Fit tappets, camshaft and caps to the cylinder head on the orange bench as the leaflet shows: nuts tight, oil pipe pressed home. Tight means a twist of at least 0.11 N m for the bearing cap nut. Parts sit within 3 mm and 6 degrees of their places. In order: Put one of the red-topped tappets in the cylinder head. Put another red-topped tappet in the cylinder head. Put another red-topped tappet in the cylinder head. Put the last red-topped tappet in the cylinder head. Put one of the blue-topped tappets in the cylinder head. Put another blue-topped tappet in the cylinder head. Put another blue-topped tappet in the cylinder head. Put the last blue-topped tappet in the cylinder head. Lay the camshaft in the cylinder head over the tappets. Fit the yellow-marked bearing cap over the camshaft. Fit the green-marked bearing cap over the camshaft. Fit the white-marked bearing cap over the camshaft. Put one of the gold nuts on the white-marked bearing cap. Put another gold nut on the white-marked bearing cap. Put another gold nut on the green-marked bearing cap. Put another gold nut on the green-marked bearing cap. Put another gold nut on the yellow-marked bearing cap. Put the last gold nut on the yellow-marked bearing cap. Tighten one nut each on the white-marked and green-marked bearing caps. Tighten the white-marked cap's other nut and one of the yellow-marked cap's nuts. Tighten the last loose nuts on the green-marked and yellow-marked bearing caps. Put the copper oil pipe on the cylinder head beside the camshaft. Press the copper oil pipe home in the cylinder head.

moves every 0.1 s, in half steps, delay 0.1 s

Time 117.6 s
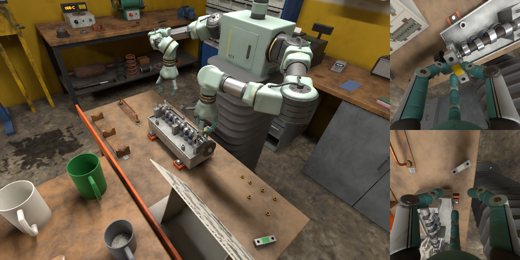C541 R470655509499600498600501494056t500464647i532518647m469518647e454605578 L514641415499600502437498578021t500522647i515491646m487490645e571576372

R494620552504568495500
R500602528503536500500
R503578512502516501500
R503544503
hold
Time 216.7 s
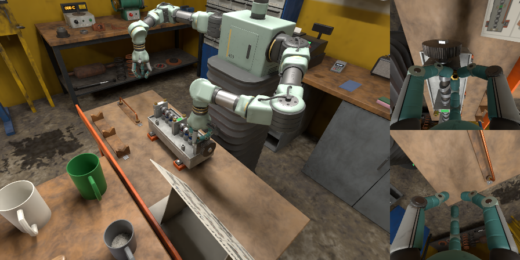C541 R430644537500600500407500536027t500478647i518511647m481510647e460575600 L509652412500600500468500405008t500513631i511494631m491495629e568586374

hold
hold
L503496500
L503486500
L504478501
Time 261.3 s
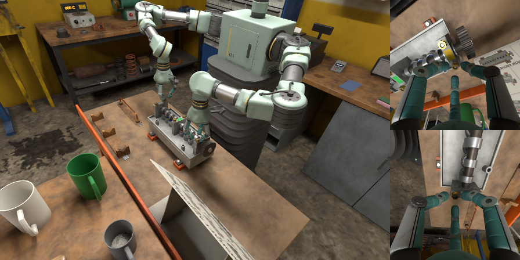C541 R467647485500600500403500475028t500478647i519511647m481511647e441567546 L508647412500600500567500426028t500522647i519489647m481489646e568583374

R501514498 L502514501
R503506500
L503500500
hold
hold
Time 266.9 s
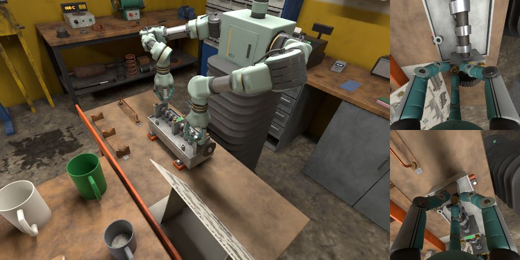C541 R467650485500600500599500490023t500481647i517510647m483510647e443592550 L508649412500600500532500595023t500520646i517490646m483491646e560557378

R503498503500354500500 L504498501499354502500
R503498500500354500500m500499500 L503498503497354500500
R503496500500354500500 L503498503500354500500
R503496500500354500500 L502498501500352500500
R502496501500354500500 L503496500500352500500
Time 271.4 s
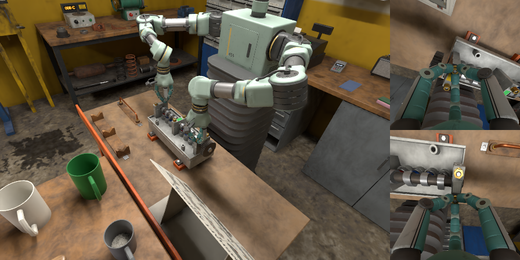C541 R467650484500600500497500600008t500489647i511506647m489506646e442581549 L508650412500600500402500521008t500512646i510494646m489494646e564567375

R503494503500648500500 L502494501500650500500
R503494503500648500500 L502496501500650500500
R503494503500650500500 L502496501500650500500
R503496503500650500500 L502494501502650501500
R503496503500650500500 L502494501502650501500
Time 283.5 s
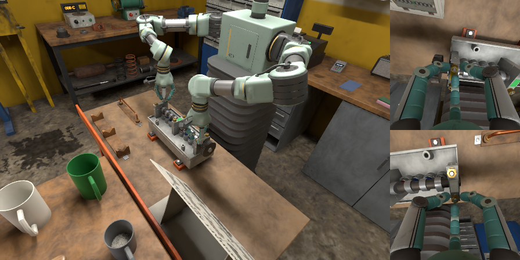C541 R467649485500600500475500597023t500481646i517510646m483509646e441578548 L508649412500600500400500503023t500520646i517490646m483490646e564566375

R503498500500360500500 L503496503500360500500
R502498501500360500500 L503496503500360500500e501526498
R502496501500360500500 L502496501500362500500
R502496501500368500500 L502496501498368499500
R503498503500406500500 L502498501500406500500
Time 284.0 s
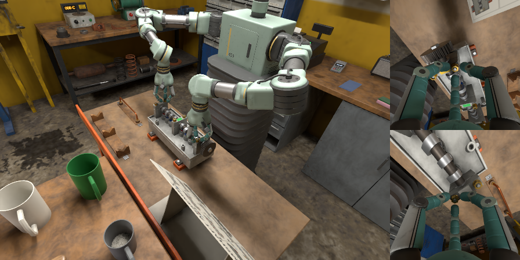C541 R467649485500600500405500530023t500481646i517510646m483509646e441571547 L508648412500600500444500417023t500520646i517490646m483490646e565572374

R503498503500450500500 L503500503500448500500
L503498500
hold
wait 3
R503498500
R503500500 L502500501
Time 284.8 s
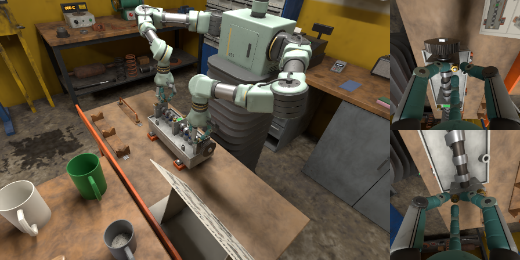C541 R468649485500600500400500509023t500481646i517510646m483509646e441569546 L508648412500600500464500407023t500520646i517490646m483490646e566574374

hold
R502500501
hold
hold
R502496501500496500500t500505500i496498500m504498500 L504500501500498500500t500495500i497502500m504502500
R502496501500494500500 L504502501500496500500
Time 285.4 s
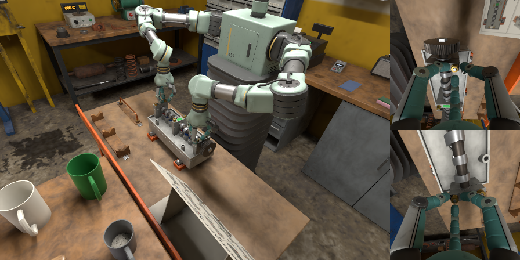C541 R467650485500600500400500508022t500482646i517510646m484509646e441569546 L508649412500600500464500407022t500519646i516490646m483490646e566574374

R502494501500496500500t500505500i496498500m504498500 Lt500495500i496502500m504502500
R503496500500500500500t500505500i496497500m504498500 L503500503499500502500t500495500i496502500m504502500
R503496500500504500500t500505500i496497500m504498500 L502498501499504502500t500495500i496502500m504502500
Rt500499500i496497500m504498500 Lt500501500i496502500m504502500
R502498501500504500500t500502499i499499499m502499499 L502498501500504500500t500501499i500501500m504503500
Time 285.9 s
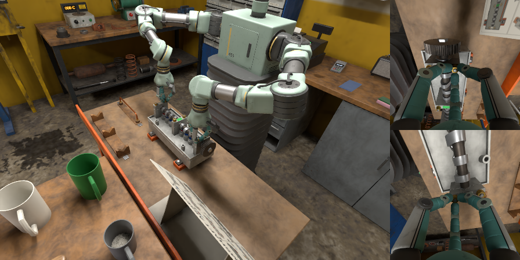C541 R468649485500600500400500508011t500487647i512507647m488507647e441569546 L508649412499600500464500407011t500514647i512493647m488493647e566574374

R502498501500504500500t500512494i487492492m514492491 L502498501500504500500t500489495i489507493m512507493
R503498503500508500500t500522487i476486482m525485481 L502498501500508500500t500478488i477514483m523513483
R502498501499520502500t500528482i469482474m531482473 L503498500500518500500t500477487i475514481m524514481
R502500501500560500500t500523485i474485478m527485478 L504502501500556500500t500484491i481511487m517510487
R503502503500602500500i473485477m527485477 L503504500500594500500i481511486m518510486
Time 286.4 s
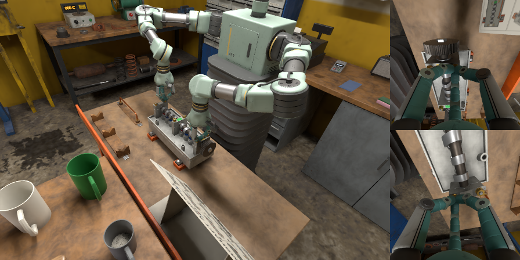C541 R467649485500600499402500520001t500493644i508504644m492504644e441570547 L508649412499600500454500411001t500507644i508495645m493496645e566573374

R502502501500636500500t500521486i472485476m528484476 L503504500500626500500t500486492i480511486m519511486
R502502501500650500500 L503504500500638500500t500485491i479512485m520511485
R503502500500654500500 L503504500500640500500i478512484m521512484
R503502500500654500500 L503504500498640499500t500484490i477513483m522512483
R502502501500654500500 L502504501498642499500t500483489i476513482m522513482
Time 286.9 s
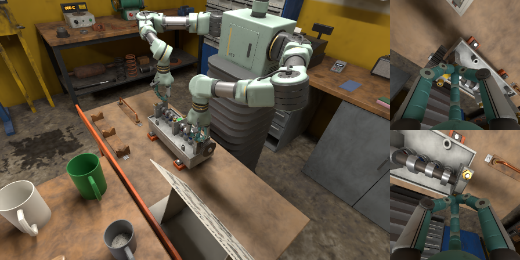C541 R467649485500600500467500594001t500493644i508504644m492504645e441578548 L508649412499600500401499485001t500507644i508495645m493496645e564567375

R502502501500654500500 L502504501500642500500i476514481m523513481
R502502501500654500500 L502504501501642498500t500482488i475514480m524514480
R502502501500654500500 L502504501501642498500t500481488i474515479m525514479
R502502501500654500500 L502504501500642500500t500480487i473515478m526515478
R502502501500654500500 L502504501500642500500t500480486i472516477m526515477
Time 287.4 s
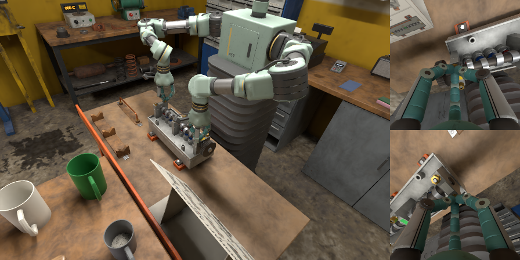C541 R468649485500600500570500572001t500493644i508504644m492504645e442586550 L508649412500600500436500577000t500507644i508495645m493496645e562561377

R502502501500654500500 L502504501500642500500t500479486i472516476m527516476
R502502501500654500500 L502504501500642500500
R502502501500652500500 L502504501501642498500
R502502501500652500500 L502504501501642498500
R502502501500654500500 L500504503501642498500
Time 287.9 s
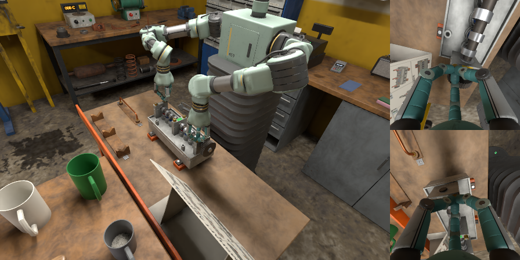C541 R468649485500600500595500470001t500493644i508504644m492504645e444596551 L508649412500600500532500595000t500507644i508495645m493496645e560556378

R502502501500654500500 L500504503500638500500
R502502501500654500500 L500504503500618500500
R502502501500648500500 L502504504500590500500
R502502501500626500500 L503504503500556500500
R502502501500596500500
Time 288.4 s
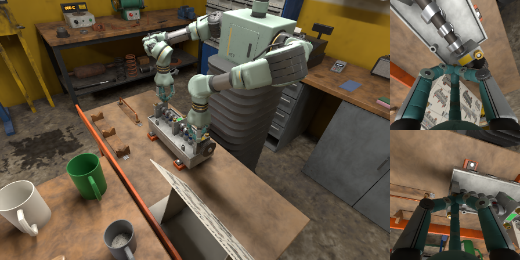C541 R467649484500600500520500402000t500493644i508504645m492504645e447605550 L508649412500600500589500546000t500507644i508495645m493496645e559553380

R502502501500558500500
hold
hold
hold
hold
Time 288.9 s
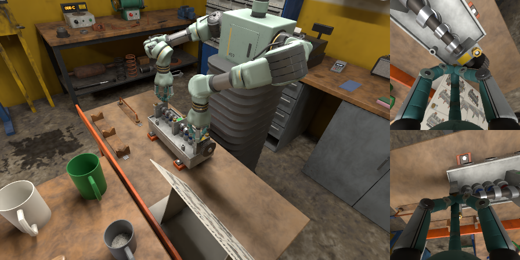C541 R467649484500600500495500400001t500493644i508504645m492504645e448607550 L508649412500600500591501542001t500507644i508495645m493496645e559553380

Rt500518488i475486479m525486479 Lt500482488i475515479m524514479
Rt500506495i487493491m513493491 Lt500494495i487508491m512507491
Rt500492501i503502500m497502500 Lt500508501i503499500m496498500
Rt500487503i509506502m490506502 Lt500513503i509495502m490494502
Rt500486504i510507503m489507503 Lt500514504i511494503m489493503
Rt500488503i510507503 L503502503t500513504i511493503m491494503
R503498503t500496501i504503501m497502501 Lt500504501i504497501m497498501
Rt500501500i501500500 Lt500499500i500499500
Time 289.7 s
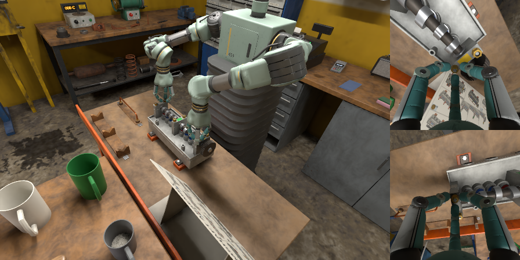C541 R467650485500600500495500400026t500478647i518511647m482510647e448608550 L508650412500600500591500541026t500522647i519489647m482490647e559553380

Ri499499500 Li498501500
Lt500498499
hold
hold
R504474498500492500500t500498500i501501500m499501500 L503478503500490500500t500502500i502499500m499499500
R505454494500480500500 L505460504500474500500e506476505
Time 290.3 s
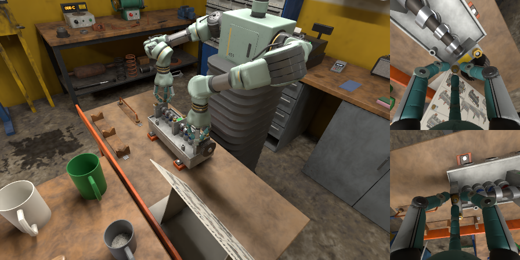C541 R467649485500600500495500400025t500480647i518510647m482511647e448607550 L508649412500600500591500542025t500520647i517490647m482490647e559553380

R507444485500446500500 L507450503500440500500e513472503
R512452476500414500500m499500500e475434467 L511458506500410500500
R514466470500386500500e478426464 L512470507500384500500
R516476464500374500500 L514478508500372500500
R516486464501368498500 L514484508500364500500
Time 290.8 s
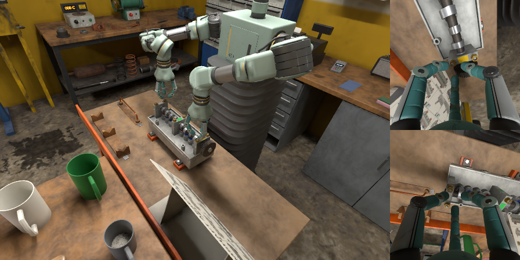C541 R469640480500600500553500415028t500478647i519511647m481511647e443594544 L510641413500600500548500588028t500522647i519489647m481489647e562549380

R516492464500366500500 L514488508500362500500
R516496464500366500500 L512492510500362500500
R518498465500366500500 L512494510500364500500
R518498465500366500500 L512494510499364502500
R516498464500366500500 L512494510499364502500
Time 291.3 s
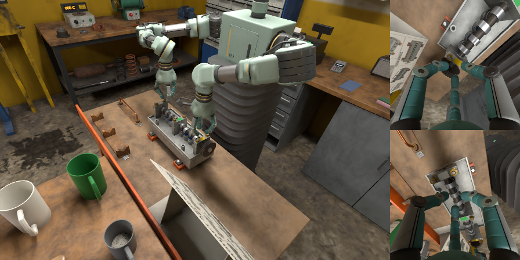C541 R472640472500600501600500497028t500478647i519511647m481511647e442585535 L512640415500600500453500588028t500522647i519489647m481489647e565552377

R516498464500366500500 L512496510500364500500
R516498464500366500500 L512496510500362500500e505520494
R516498464500366500500 L514498508500362500500
R515498466498366499500 L512498510498362499500
R515496466498366499500 L512498510500364500500
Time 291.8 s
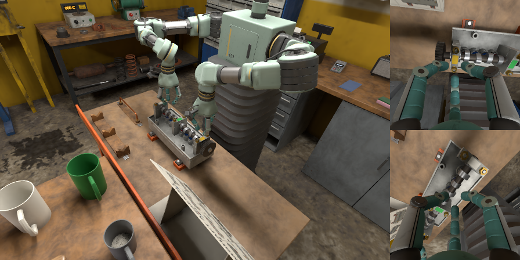C541 R475640464500600501559500581028t500478647i519511647m481511647e443577526 L514639416500600500400500508028t500522647i519489647m481489647e567557376

R516496467500364500500 L512498510500364500500
R515496466500364500500 L512498510500364500500
R516498464500364500500 L512500510500362500500
R516498464498366499500 L512500510498362499500
R518498465498366499500 L511500509498362499500
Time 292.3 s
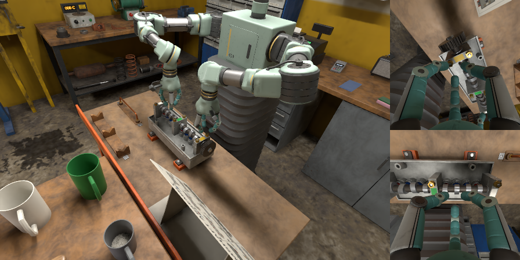C541 R478640456500600501465499594028t500478647i519511647m481511647e445569517 L516640418500600500439500421028t500522647i519489647m481489647e568564374

R515498466498366499500 L511502512498364499500e500532497
R515498466499366502500 L511504512499366502500e503534497
R515500466499366502500 L511506512499372502500e501536498
R516500467499366502500 L511508509500384500500e505540497
R515504468500374500500 L508514506500412500500e501536498
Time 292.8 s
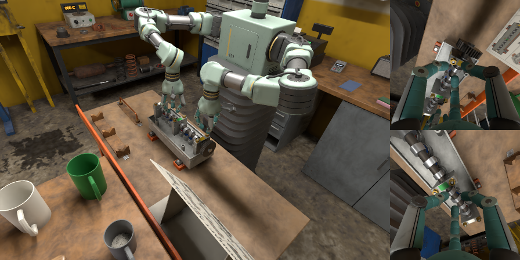C541 R481640449499600500403499523028t500478647i519511647m481511647e449563508 L518641420500600500529500404028t500522647i519489647m481489647e569571373

R513508472500386500500 L506520505500444500500
R509518479500416500500 L503518505500472500500
R506524489500446500500 L502512504500488500500
R503522497500474500500
R502512501
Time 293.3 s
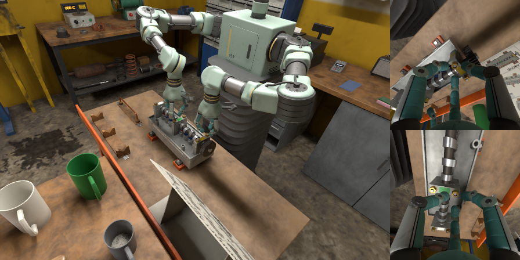C541 R483644444500600500406500466028t500478647i519511647m481511647e451563503 L519644420500600500553500415028t500522647i519489647m481489647e569575373

hold
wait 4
R500498503 L500496503
L499496504
hold
hold
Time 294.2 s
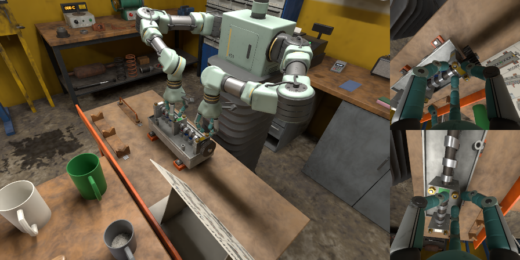C541 R483645444500600500406500465028t500478647i519511647m481511647e451563503 L519644420500600500553500415028t500522647i519489647m481489647e569575373

hold
R500508503 L502508501
R500516503501498498500 L502520501
R500524503 L502528501
R500522503 L502526501
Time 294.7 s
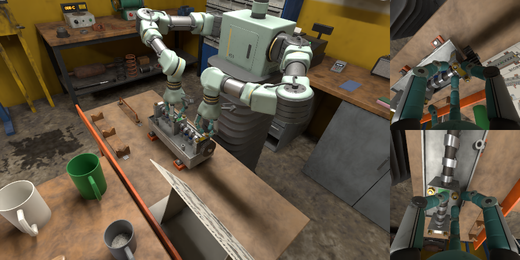C541 R483647444500600500407500464028t500478647i519511647m481511647e451565503 L519647420500600500553500415028t500522647i519489647m481489647e569577373

R502516504 L500516503
hold
hold
hold
R502498501t500505500i496497500m504498500 L500498503500502500500t500496500i496503500m504503500
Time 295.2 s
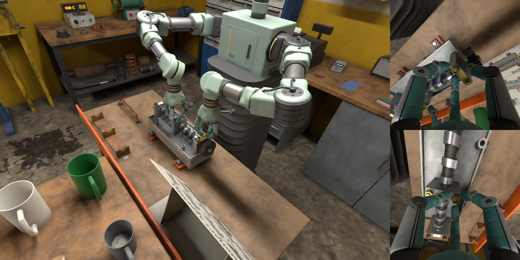C541 R483649444500600500407500464028t500478647i519511647m481511647e451566502 L519649420500600500553500415028t500522647i519489647m481489647e569579373

Rt500506500i495497500m505497500 Lt500495500i495503500m505503500
R502500501499502502500t500506500i495497500m505497500 L502498501500504500500t500495500i495503500m505503500
R502500501499504502500t500506500i495497500m505497500 L502498501500504500500t500495500i494503500m505503500
R503500503500504500500t500506500i495497500m505497500 L502498501500504500500t500495500i495503500m505503500
R503498503498504499500t500506499i495497499m505497499 L500498503500504500500t500495500i494503499m505503499
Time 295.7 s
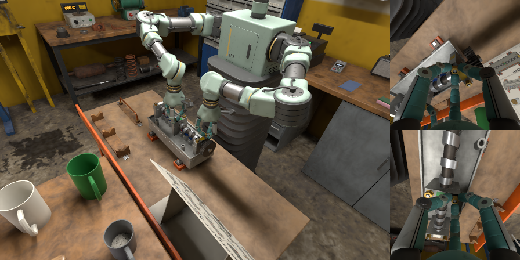C541 R483650444500600500406500465012t500486647i512507647m487507647e451566502 L519650420500600500551500414012t500514647i512493647m488493647e569578373

R500498503498504499500t500500499i499499499m506497499 Li498501499
R500498503500506500500t500507496i491495495m508495495 L500498503499506502500t500494497i491505495m509505495
R500498503500514500500t500513493i484490490m515491490 L500500503499514502500t500488493i484510490m516509490
R502500501500530500500 L500500503500530500500t500484490i478513485m521512485
R502498501500570500500 L502500501500568500500i479512486m520511487
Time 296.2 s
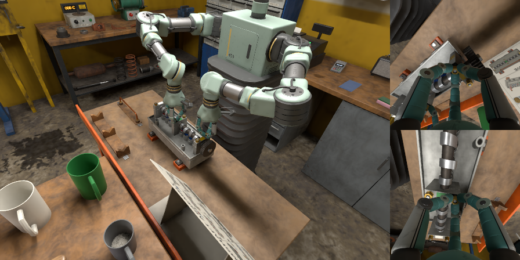C541 R483650444500600500404500473009t500488647i511506647m490506646e451567502 L519650420500600500543500410008t500512646i511494647m490494646e569578373

R500498503500610500500i485492491e495534506 L500498503500608500500
R500498503500638500500t500513494i484491491m515491491 L500498503500636500500t500485492i480512486
R500498503500650500500i484491490 L500498503500646500500
R500498503500654500500t500515492i482490488m517490489 L500498503500648500500e484454507
R500498503500654500500t500516491i480489487m518488487 L500498503500650500500
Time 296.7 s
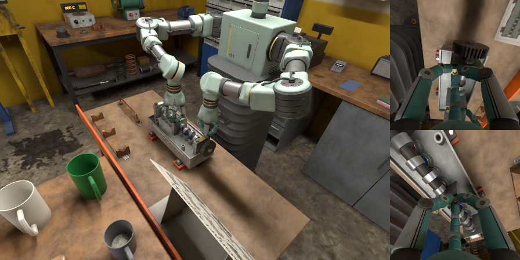C541 R483650444500600500420500561008t500488647i511506647m490506646e450574504 L519650420500600500456500410008t500512646i510493646m490494646e567571374

R500498503502654501500t500517491i479489486m519488487 L500496503500650500500
R500498503502654501500 L502498501500650500500
R500498503502654501500 L502498501500650500500
R502498504500654500500e501552508 L500496503500650500500
R502498504500654500500 L500496503500650500500e483460515
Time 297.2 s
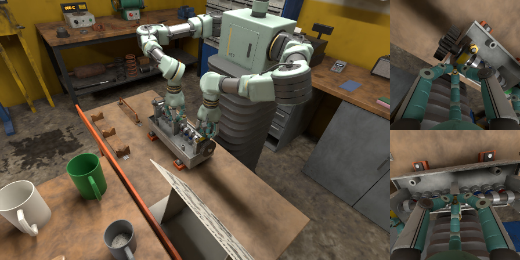C541 R483650444500600500520500598008t500488647i511506646m490506646e450582505 L519650420500600500400500497008t500512646i510493646m489494646e564562376

R502498504500654500500 L500496503500650500500
R502498504502654501500 L500496503500650500500i481513487m520510487
R502498504502654501500 L500496503500650500500
R502498504502654501500 L500496503502650501500
R502498504500654500500 L500496503501650498500
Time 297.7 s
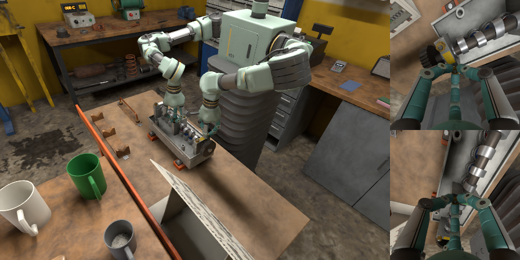C541 R483650444500600501597500525008t500488647i510506646m489506646e451593507 L519650420500600500451500587008t500512646i510493646m489494647e561554378

R502498504500654500500 L500496503500650500500e483466517
R502498504500654500500e517558501 L500496503500650500500
R503498503500654500500 L500496503500650500500
R503498503500646500500 L500496503500650500500
R503498503500604500500t500516491i480487486 L500496503500650500500
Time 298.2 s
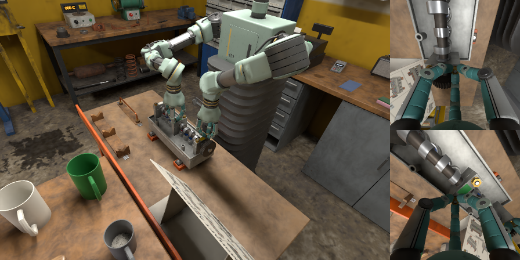C541 R483650444501600500565500424008t500489647i510506646m489506646e454604507 L519650420500600500555500584008t500512646i510494646m489494646e558547382

R502498501500556500500 L500496503500650500500e492494507
L500496503500650500500
L500496503500642500500
Rt500512494i485492491m513491491 L500496503500602500500
Ri484491491m514490491 L500496503500556500500
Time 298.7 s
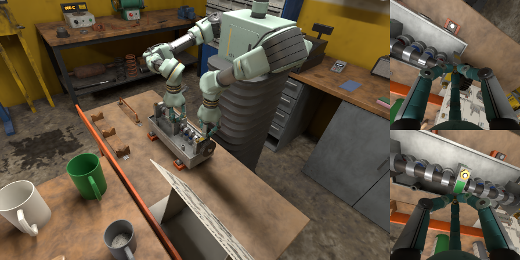C541 R483650444501600500544500410008t500488647i511506646m490506646e455606507 L519650420500600500600500496008t500513646i510494646m490495646e556544384

Rt500514492i482490489m516489489
Rt500512494i485491491m514491491
hold
Rm515490491
R502498504500498500500t500507497i492495496m508495496 L502496501500498500500t500492496i490507494m511505494
R502496504t500500499i499500500m501500500 L502494501500496500500t500499500i499500500m501500500e504510495
R500496503500490500500t500499500i501501500m499501500e494486498 L502494501500488500500t500501500i501499500m499499500e509518489
